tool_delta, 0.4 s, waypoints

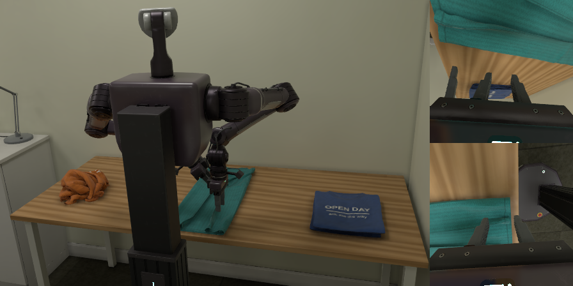R -18 816 1555, 0 100 0, -28 0 -96, 46. L -44 775 1684, 59 80 9, 2 -12 99, 35. Base. Camera 938, -2 33 94, 100 5 0

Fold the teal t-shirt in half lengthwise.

R500500500 L620428448521550518500 B500500500
